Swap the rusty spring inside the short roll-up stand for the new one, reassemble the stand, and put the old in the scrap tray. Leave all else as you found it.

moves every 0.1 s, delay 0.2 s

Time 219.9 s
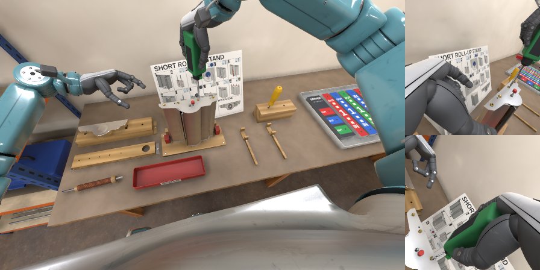C557 R497557349498600504435496576036t519519624i523570625m506569625e582535319 L447582341582550473469500405053t515500624i516406625m506457574e393572261

R501493501
R500492500
R500494500
R500495501499498501500
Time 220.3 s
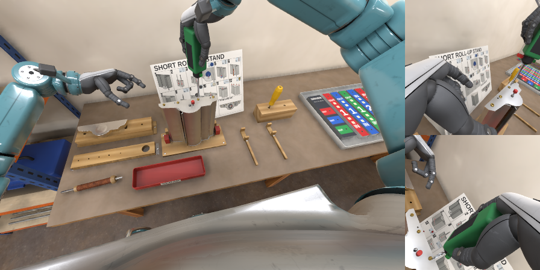C557 R497555349499600504435496576036t519519624i523571625m506570625e582533319 L447581341582550473469500405053t515500624i516406625m506457574e393572261

R501496502499497501500
R501498502499497501500
R501499501
hold
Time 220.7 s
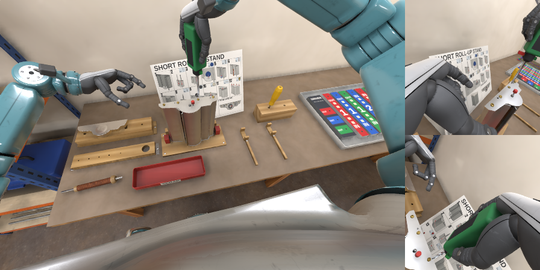C557 R497553350497600503433496574036t519519624i523571625m506570625e582532318 L447581341582550473469500405053t515500624i516406625m506457574e393572261

R500500500
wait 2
R499501499
R498503498
R499505499
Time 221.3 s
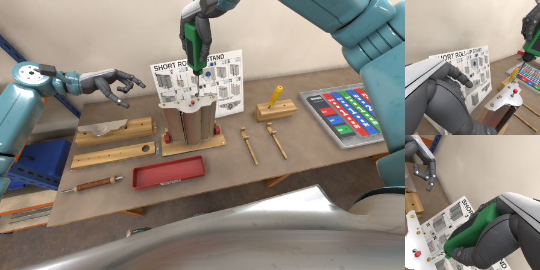C557 R497553350497600502432496574036t519519624i523571625m506570625e582533318 L447581341582550473469500405053t515500624i516406625m506457574e393572261

R500505500
R500506500
R500507500
R500507500
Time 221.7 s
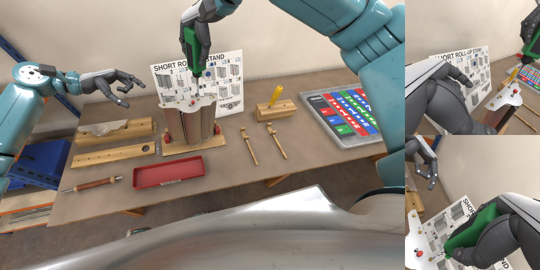C557 R497556350497600502432496574036t519519624i523571625m506570625e582534318 L447581341582550473469500405053t515500624i516406625m506457574e393572261

R500507500
R500507500
hold
hold
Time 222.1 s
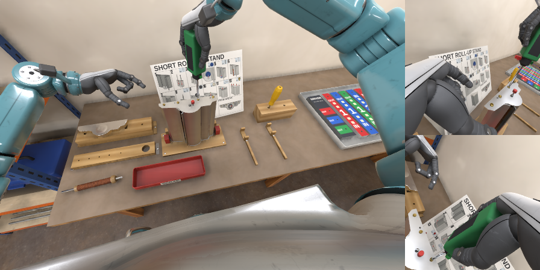C557 R497557350497600503432496574036t519519624i523571625m506570625e583535319 L447581341582550473469500405053t515500624i516406625m506457574e393572261

hold
hold
hold
hold
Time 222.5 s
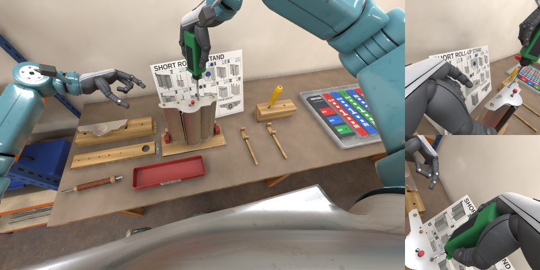C557 R497557350497600503432496573036t517520624i523570625m507570625e583535319 L447581341582550473469500405053t515500624i516406625m506457574e393572261

Rt508532491m498483494
R501507501
R501507501499501499500t512531491m498481493
Rt514532491
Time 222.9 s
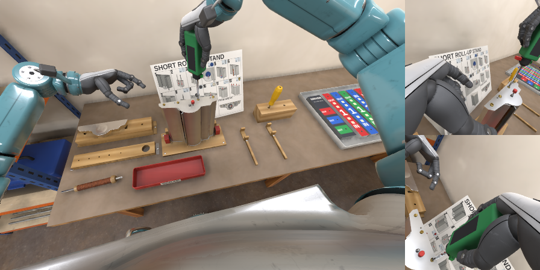C557 R496557350496600503431495573036t511520624i524570625m507572625e583535319 L447581341582550473469500405053t515500624i516406625m506457574e393572261

hold
Rt515532490
hold
Rt516532490
R501508501
Rt517532490
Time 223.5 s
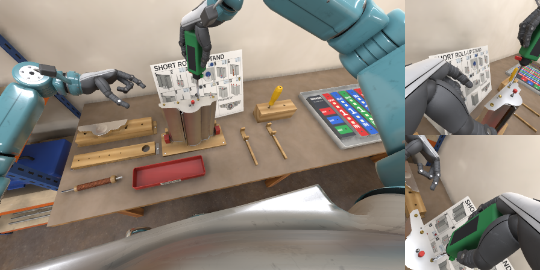C557 R496557350496600503431495572036t512520624i524569625m506572625e583535319 L447581341582550473469500405053t515500624i516406625m506457574e393572261

hold
hold
Rt518533489
hold
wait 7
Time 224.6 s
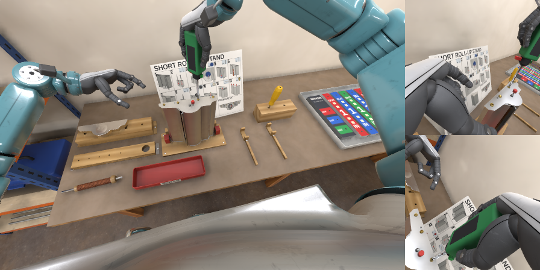C557 R496557350496600503430496572036t513520624i524570625m507572625e583535319 L447581341582550473469500405053t515500624i516406625m506457574e393572261

R501505500499496500500
R501501500499490500500t517533489i497484495m498481492
R500498500499488500500
R500496500499489500500
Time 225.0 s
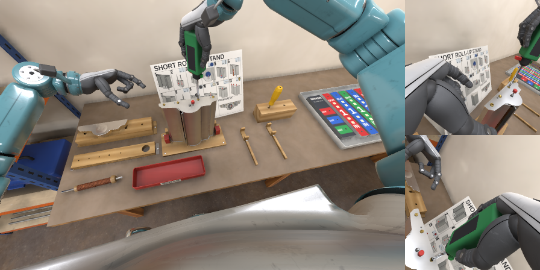C557 R497557350496600503428496569036t515520624i524570625m506572625e583535318 L447581341582550473469500405053t515500624i516406625m506457574e393572261

R500495499500491500500t513533489m500484493
R500494499500491500500
R499494498500491500500
R499493498500492501500t507532490m500485494
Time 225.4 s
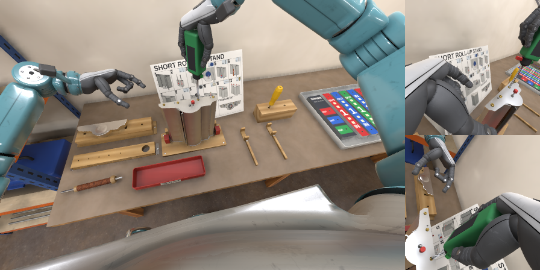C557 R497557349497600501416497555036t521519624i522571625m505569625e584536318 L447581341582550473469500405053t515500624i516406625m506457574e393572260

R499493498500495501500
Rt503531490i499482495
hold
Rt501531490
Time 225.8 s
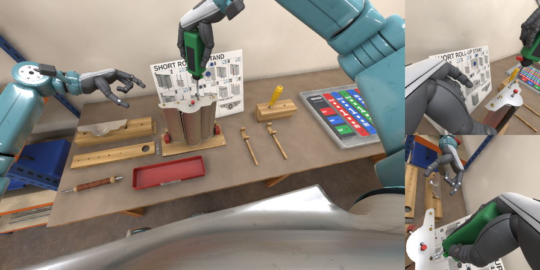C557 R497557349497600501410497544035t526520624i522571625m505568624e583537318 L447581341582550473469500405053t515500624i516406625m506457574e393572260

hold
R500495499499497500500
R501501500499493500500t498531490m500488495
R501501501499491500500
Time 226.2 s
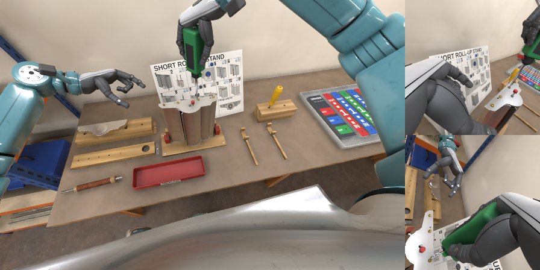C557 R496555349496600501410496544034t527520624i522571625m505568624e583536318 L447581341582550473469500405053t515500624i516406625m506457574e393572261

R500500500500491500500t497531491
Re500498500
Rt496531490
hold
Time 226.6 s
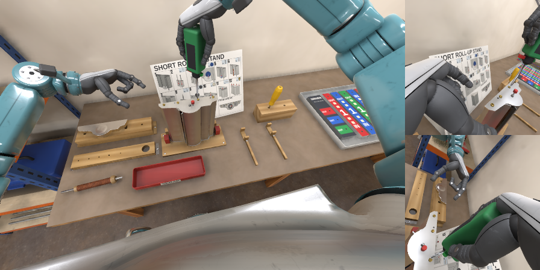C557 R497555349496600500406496533035t526520624i522571625m506568624e582537318 L447581341582550473469500405053t515500624i516406625m506457574e393572261

hold
Rt496531490
hold
R501498500500501499500
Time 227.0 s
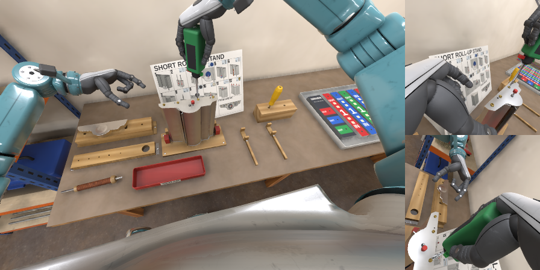C557 R496555349496600500405496532035t524520624i522571625m506568624e582537318 L447581341582550473469500405053t515500624i516406625m506457574e393572261

R503496500500503499500
R506494501500507500500t496531490i500483495
R510494502500511500500
R513495502500515500500
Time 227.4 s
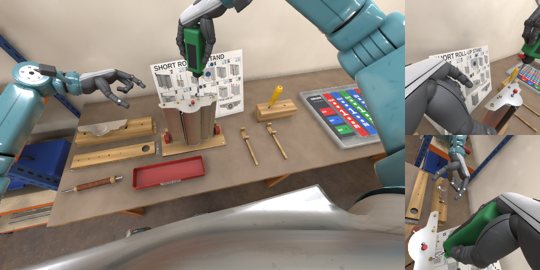C557 R497555349497600500406497534035t523520624i522571625m506569624e583536318 L447581341582550473469500405053t515500624i516406625m506457574e393572261

R514497503500518500500
R515498503500519500500
R516499503500519500500
R515499503500518500500
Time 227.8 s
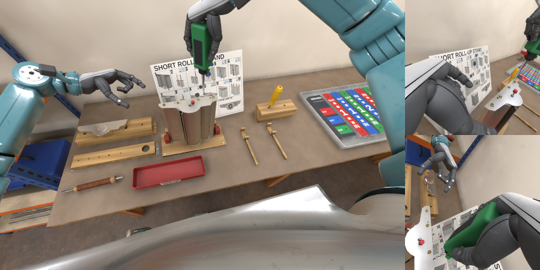C557 R502553350497600501415497553036t520519624i523571625m506569625e587535317 L447581341582550473469500405053t515500624i516406625m506457574e393572261

R514500502500517500500
R510500502500513500500
R507500501500509500500
R504500500
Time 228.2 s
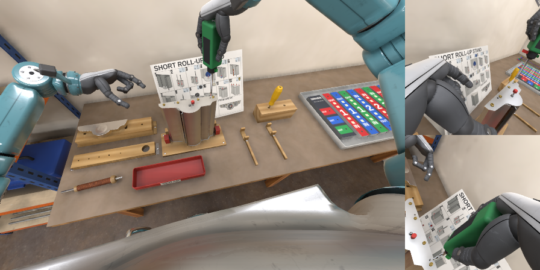C557 R509553352497600502433496574036t520519624i523571625m506570625e592534315 L447581341582550473469500405053t515500624i516406625m506457574e393572261

R501500500500501500500
R500499500
hold
hold
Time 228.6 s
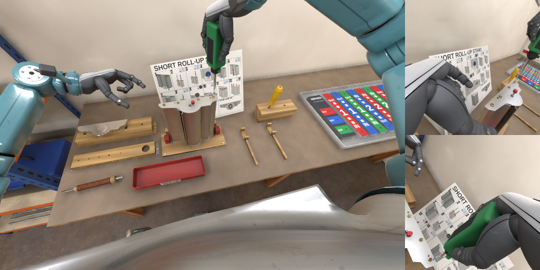C557 R510554352497600502439496579036t520519624i523571625m506570625e593534314 L447581341582550473469500405053t515500624i516406625m506457574e393572261

hold
R500499501499500501500
R500499501499500502500t498532490m499485494
R501499500499499502500
R501499500499499501500
R500499500
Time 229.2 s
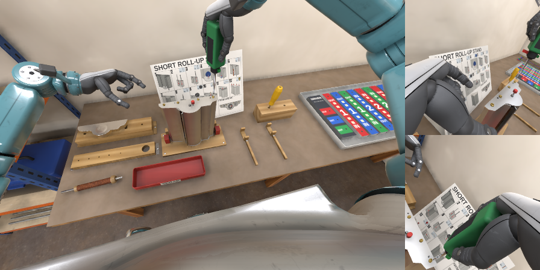C557 R511554352495600501439496579036t519520624i523571625m506570625e593534314 L447581341582550473469500405053t515500624i516406625m506457574e393572261

hold
hold
hold
R500499500499501501500
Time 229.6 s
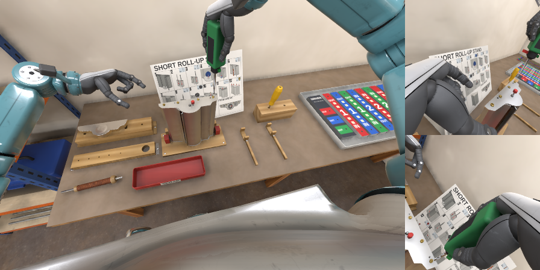C557 R511554352494600500438496579036t518520624i523571625m505570625e593534314 L447581341582550473469500405053t515500624i516406625m506457574e393572261

hold
R500499500499501501500
hold
hold
